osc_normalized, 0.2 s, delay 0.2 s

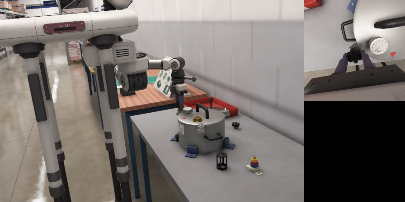R 499 131 181, 0 0 -100, 6 -100 0, 39. Base. Camera -26 -1242 660, 25 92 -29, 95 -29 -9

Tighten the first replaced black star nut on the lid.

[0.000, 0.000, 0.000, 0.000, 0.000, -0.014, 0.07, 0.000, 0.000, 0.000]
